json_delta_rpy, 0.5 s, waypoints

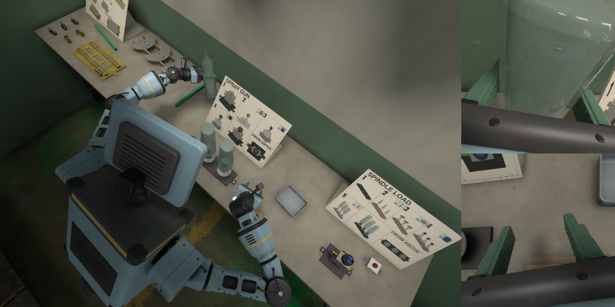R 511 -246 123, 68 11 -72, 14 -99 -1, 60. L 824 322 205, 84 -51 -17, -43 -83 36, 73. Base. Camera 134 -333 1190, 37 24 -90, 66 -74 7

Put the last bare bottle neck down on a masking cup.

{"right": {"position": {"x": -0.7, "y": 0.0, "z": 0.3}}, "left": {"position": {"x": -115.8, "y": -17.2, "z": 54.3}, "rotation": {"roll": -36.0, "pitch": 16.5, "yaw": -25.2}, "grip": 0.57}}
